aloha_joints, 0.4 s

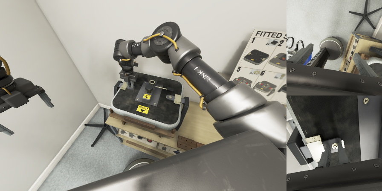R joints 103 -7 -130 56 -62 33 11, 637 -61 260, 0 -2 -100, -57 -82 1, 20. L joints 145 38 -127 130 -74 38 -135, 377 314 453, -11 12 -99, 81 -57 -16, 110. Torso joints 810. Base. Head -15 50. Camera 125 -20 752, 62 -17 -77, -26 -97 0
[2.530, 0.665, -2.209, 2.268, -1.292, 0.662, -2.361, 1.00, 1.801, -0.119, -2.266, 0.981, -1.077, 0.567, 0.195, 0.18, 0.810, 0.000, 0.000, 0.000, -0.262, 0.872]

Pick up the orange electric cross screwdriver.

[2.529, 0.666, -2.209, 2.268, -1.292, 0.661, -2.362, 1.00, 1.801, -0.115, -2.265, 0.984, -1.076, 0.564, 0.194, 0.18, 0.810, 0.000, 0.000, 0.000, -0.262, 0.872]
